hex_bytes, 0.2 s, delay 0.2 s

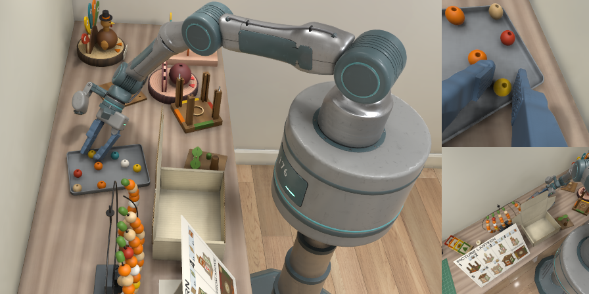R -274 1189 1152, -43 68 -60, -88 -15 46, 29. Base. Camera 1218, 7 70 71, 99 -10 0

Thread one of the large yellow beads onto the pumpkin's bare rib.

7FF7FC7FE800800800ACF800800800
